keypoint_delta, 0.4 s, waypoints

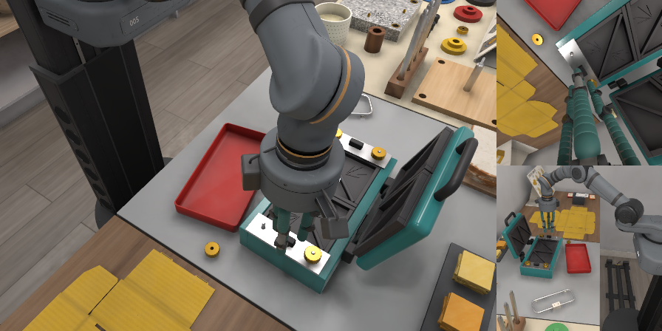R 65 528 303, 0 100 1, 42 0 91, 33. Base. Camera 647, 1 77 64, 100 -1 0

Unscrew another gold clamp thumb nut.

R544505489478501519524501479
